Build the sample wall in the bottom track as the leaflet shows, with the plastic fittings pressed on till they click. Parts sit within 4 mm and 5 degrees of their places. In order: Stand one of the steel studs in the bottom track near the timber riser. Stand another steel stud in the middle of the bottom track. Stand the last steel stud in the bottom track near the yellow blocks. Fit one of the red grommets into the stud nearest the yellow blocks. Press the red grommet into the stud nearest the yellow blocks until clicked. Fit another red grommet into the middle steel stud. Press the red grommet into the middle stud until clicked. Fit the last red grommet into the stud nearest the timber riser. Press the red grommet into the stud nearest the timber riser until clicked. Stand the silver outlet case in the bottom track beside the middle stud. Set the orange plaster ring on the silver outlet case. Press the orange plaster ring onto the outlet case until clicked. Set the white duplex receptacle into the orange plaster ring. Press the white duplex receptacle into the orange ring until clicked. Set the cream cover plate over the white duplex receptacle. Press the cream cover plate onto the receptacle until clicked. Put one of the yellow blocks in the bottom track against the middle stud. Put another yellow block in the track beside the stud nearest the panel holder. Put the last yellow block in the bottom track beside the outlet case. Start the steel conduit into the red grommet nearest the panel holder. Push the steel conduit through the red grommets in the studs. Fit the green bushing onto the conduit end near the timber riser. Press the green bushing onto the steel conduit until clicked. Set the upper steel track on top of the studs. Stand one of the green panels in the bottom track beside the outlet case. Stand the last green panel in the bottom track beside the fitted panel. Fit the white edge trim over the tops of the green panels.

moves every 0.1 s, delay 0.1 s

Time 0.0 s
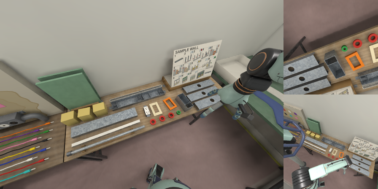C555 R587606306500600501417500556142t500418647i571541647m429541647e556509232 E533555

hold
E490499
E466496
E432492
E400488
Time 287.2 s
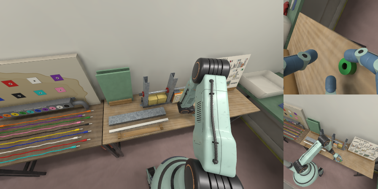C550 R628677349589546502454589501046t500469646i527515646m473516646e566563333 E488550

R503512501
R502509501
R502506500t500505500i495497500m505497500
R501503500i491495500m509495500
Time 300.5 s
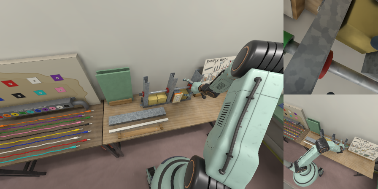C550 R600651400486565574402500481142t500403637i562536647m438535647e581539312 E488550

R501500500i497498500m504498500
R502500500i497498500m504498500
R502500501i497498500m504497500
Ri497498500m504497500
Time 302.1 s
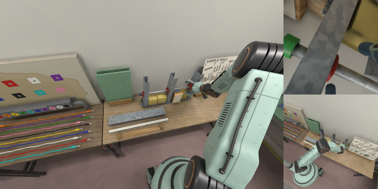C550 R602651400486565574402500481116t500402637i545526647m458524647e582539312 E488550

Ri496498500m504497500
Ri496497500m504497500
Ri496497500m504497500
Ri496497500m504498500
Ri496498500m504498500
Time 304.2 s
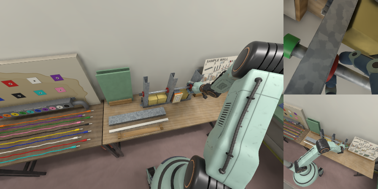C550 R602651400486565574402500481076t500402636i518511647m484510647e582539312 E488550

Ri495497500m505497500
Rt500507504i498498499m502499499
R500499500t500531511i494496496m506497496
Rt500537510i489494493m511494493
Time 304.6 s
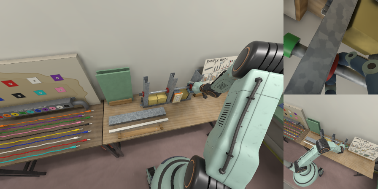C550 R602651400486565574402500481070t500406639i516509648m485508648e582539312 E488550

Rt500532507i485492492m514492492
Rt500517502i483492491m516492491
Rt500508501i482492490m517492490
R500499500i484494491m517494491
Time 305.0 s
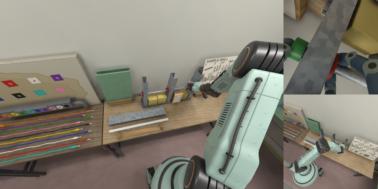C550 R602651400486565574402500481049t500435647i515507646m487507646e582539312 E488550

Ri485496493m515496493
Ri485497493m515497493
Rt500505501i484497493m515497493
R500499500i484498493m516498493
Ri483498493m516498493
R500499499i483499493m516499493
Ri483498493
Rt500503500
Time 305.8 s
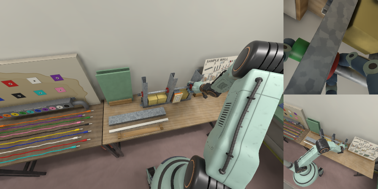C550 R602650400486565574402500481049t500436647i515510647m487509647e582539312 E488550

Rt500503500m515497493
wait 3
Rt500503500
hold
Rt500502501i485495493m514495493
Rt500501501i491498497m508499497
Rt500494501i511510504m488510505
Rt500487500i528518505m470518506
Rt500485500i545525502m448528501
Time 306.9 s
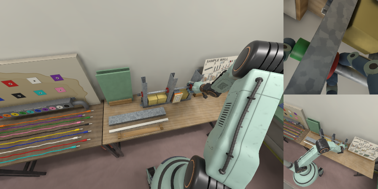C550 R602650400486565574402500481070t500430648i525518651m477517651e582539312 E488550

Rt500489499i539519499m458521498
Ri531515494m469516493
hold
Rt500499500m492504497
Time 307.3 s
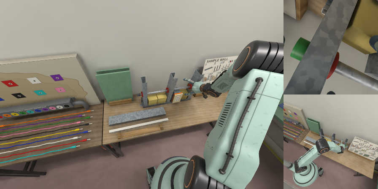C550 R602650400486565574402500481141t500419647i567539648m433540648e582539312 E488550

Rt500498500i504502498
hold
hold
R502494493t500501500
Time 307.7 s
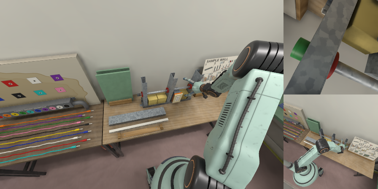C550 R602650400486565574402500481142t500417647i571541647m429541647e582539312 E488550

R504486484t500504500i497498500m503498500
R504484478t500512500i489494500m510494500
R504486477m510494500
R505489477t500509499i490495499m509494499
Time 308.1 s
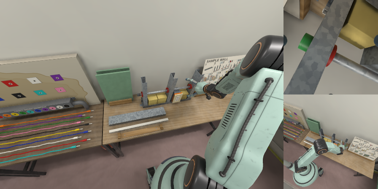C550 R604645393486565574402500481132t500426647i564537647m436537647e582534307 E488550

R506491477t500506500i490494500m509495500
R508492478499499501500t500506500i490494500m510494500
R512494480498498502500t500506500i489493500m510494500
R514497485497496503500t500507500i490494500m510494500
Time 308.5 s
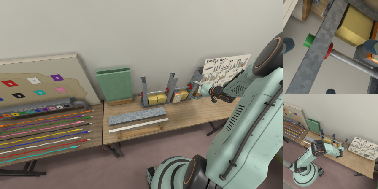C550 R608641382484566573402499480105t500436647i550529647m449530647e583528299 E488550

R515498491496495504500t500507500i490494500m510494500
R516500495495495504500t500508500i489494500m510494500
R517502497495496505500t500509500i490494500m510494500
R517503499495495505500t500509500i490494500m510494500
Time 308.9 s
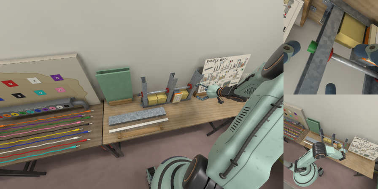C550 R614641379475569568404491474080t500445647i538522647m460523647e588531298 E488550

R517503499495495505500t500509500i490494500m511494500
R517503499496495504500t500510500i496498500m510495500
R517503500496495504500t500512500i496498500m505497500
R516503500495495505500t500512500i497498500m504498500
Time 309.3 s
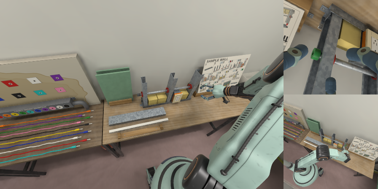C550 R620642378466571561407484468059t500456647i530517647m471517647e594535300 E488550

R516503501495495505500t500503500i498499500
R516503504495495505500t500504498i492496498m507496498
R515503508495495505500t500502500i499500500m501499500
R510503511496495504500t500507498i495497498m505497498
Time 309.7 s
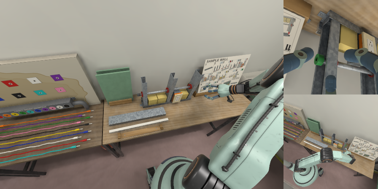C550 R627643379456573553411474462046t500464646i525515646m475514646e601542302 E488550

R505503513496496504500t500501501i502501501m497501501
R501502515497497503500t500501500i499499500m501500500
R498502516499498502500t500501501i503501501m497502501
R496502515499499501500
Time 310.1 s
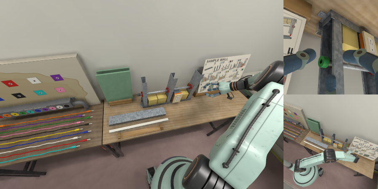C550 R628644385449573546415467459044t500467647i525514646m475514646e605553308 E488550

R496501514499499501500
R495501515499499501500
R495501515499499501500
R495501515499499501500
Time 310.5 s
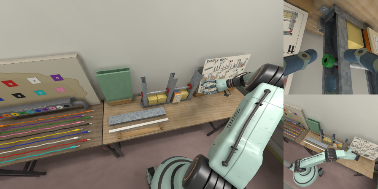C550 R627645391448573544416465458045t500469647i527515646m474515646e605556310 E488550

R496501515499499501500
R496501515499499502500
R496501514499499502500
R497501509
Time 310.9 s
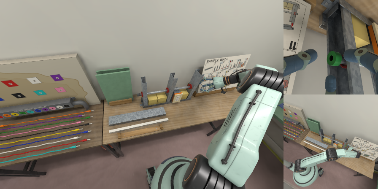C550 R624645398445573541418462457045t500469647i527515646m474515647e605563315 E488550

hold
hold
hold
R496505506
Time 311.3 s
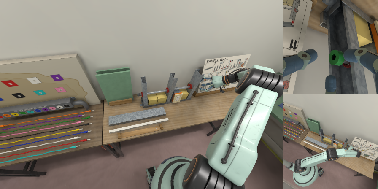C550 R624645399445572541418462457045t500469647i527515646m474515647e605564315 E488550

R491510512
R488512512
R490510508
R492509504
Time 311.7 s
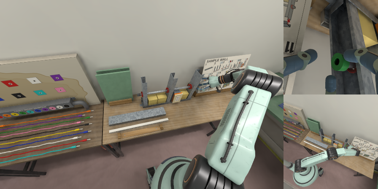C550 R620650403445572541418462457045t500469647i527515646m474515647e603567318 E488550

R494506503t500506500i495498500m504498500
R497503502i491495500
Rt500506500i496498500m504497500
Rt500506500i496498500m504497500
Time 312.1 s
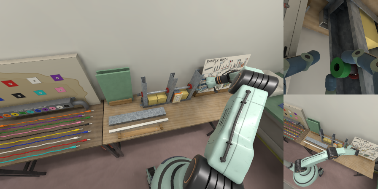C550 R618651404445572541418462457036t500474647i522513647m477514647e602568319 E488550

Ri501500500m504497500
Rt500501499i498499499m501499499
Rt500503498i494496498m504498498
Rt500506497i489494496m508496496
